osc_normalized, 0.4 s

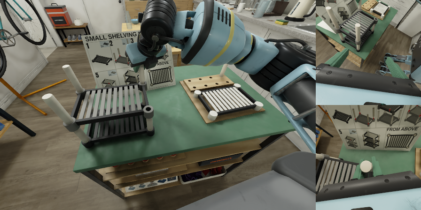R 630 -80 209, 58 18 -80, 29 -96 0, 21. L 399 274 269, 22 -72 -66, -96 -29 -1, 110. Base. Head -17 46. Camera 214 -24 437, 66 -20 -72, -29 -96 0

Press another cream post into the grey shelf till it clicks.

[0.001, -0.005, -0.136, 0.000, 0.000, 0.000, 1.00, 0.000, 0.000, 0.000, 0.000, 0.000, 0.000, -1.00, 0.000, 0.000, 0.000, 0.000, 0.000]
